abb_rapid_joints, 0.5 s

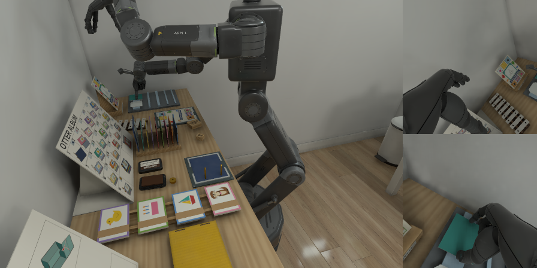R joints 46 11 -19 46 -14 -71 85, 643 -341 837, 18 7 -98, 35 -94 0, 45, tips 15 6 125, 15 86 126, 7 45 63, -10 43 56, -22 42 51. L joints 89 4 -48 76 43 -105 47, 562 -6 1267, 1 -5 -100, -100 6 -2, 96, tips 15 12 123, 21 -106 124, 4 -106 125, -13 -107 122, -28 -104 102. Torso joints 384. Base. Camera 56 984 1419, 12 -83 -54, -99 -12 -5
T_ROB_R: MoveAbsJ [45.6,11.4,-19.0,46.2,-13.7,-71.1,85.2], vmax, fine, tool0;
T_ROB_R: g_MoveTo 44.5;
T_ROB_R: Set_thumb [14.9,6.0,124.7];
T_ROB_R: Set_index [15.1,85.6,126.0];
T_ROB_R: Set_middle [6.6,45.5,63.2];
T_ROB_R: Set_ring [-10.2,43.1,56.1];
T_ROB_R: Set_little [-22.1,42.1,50.9];
T_ROB_L: MoveAbsJ [88.6,4.3,-47.8,75.8,42.6,-105.0,47.4], vmax, fine, tool0;
T_ROB_L: g_MoveTo 96.0;
T_ROB_L: Set_thumb [15.1,12.0,123.1];
T_ROB_L: Set_index [21.1,-105.7,124.2];
T_ROB_L: Set_middle [4.0,-106.3,125.3];
T_ROB_L: Set_ring [-12.5,-106.9,121.6];
T_ROB_L: Set_little [-28.1,-104.4,102.2];
Set_torso [383.6];
Set_base [0.0,0.0,0.0];

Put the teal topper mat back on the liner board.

T_ROB_R: MoveAbsJ [45.6,11.4,-19.0,45.9,-13.7,-70.8,85.3], vmax, fine, tool0;
T_ROB_R: g_MoveTo 62.8;
T_ROB_R: Set_thumb [14.8,-6.7,124.2];
T_ROB_R: Set_index [15.0,100.3,125.1];
T_ROB_R: Set_middle [6.6,44.3,70.8];
T_ROB_R: Set_ring [-10.2,40.6,64.8];
T_ROB_R: Set_little [-21.1,40.1,55.9];
